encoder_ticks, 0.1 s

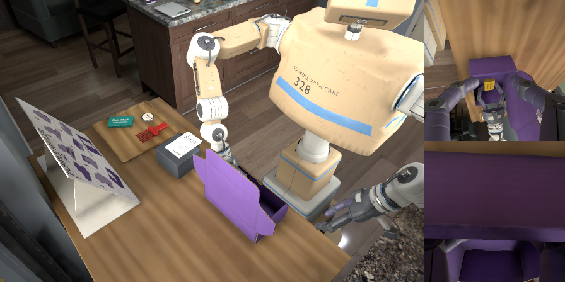R joints 95 11 -117 81 -37 16 -14, 426 -12 19, -2 47 -88, -100 -3 0, 40, tips 0 -28 146, 0 29 146. L joints 121 63 -110 122 -57 16 -20, 387 254 175, 23 -45 -86, 97 14 19, 40, tips 0 28 146, 0 -28 147. Torso joints 552. Base. Camera 851 359 830, -46 -54 -71, -76 65 1
3123,2168,714,2972,1628,2232,1885,40,0,-28,146,0,29,146,3422,2770,791,3433,1396,2230,1817,40,0,28,146,0,-28,147,552,0,0,2048

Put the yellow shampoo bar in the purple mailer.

3122,2169,714,2974,1629,2228,1884,25,0,-20,144,0,16,143,3421,2770,791,3432,1396,2230,1817,40,0,29,146,0,-28,147,552,0,0,2048
